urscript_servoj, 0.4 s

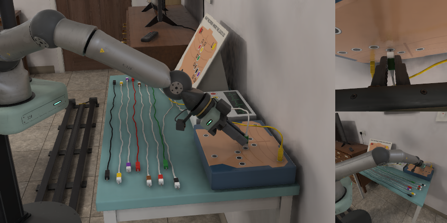R joints 23 66 41 65 -52 13 11, 866 12 78, 74 21 -64, -28 96 0, 11. Torso joints 443. Base. Camera 1130 -918 567, -42 82 -39, 89 45 -3
servoj([0.4058, 1.1553, 0.7152, 1.1385, -0.9005, 0.2258, 0.1891])
rq_move(229)
set_torso([0.443])
set_base([0.000, 0.000, 0.0000])

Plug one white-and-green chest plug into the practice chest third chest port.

servoj([0.3950, 1.1849, 0.7045, 1.1195, -0.9027, 0.2258, 0.1836])
rq_move(254)
set_base([0.000, 0.000, 0.0002])
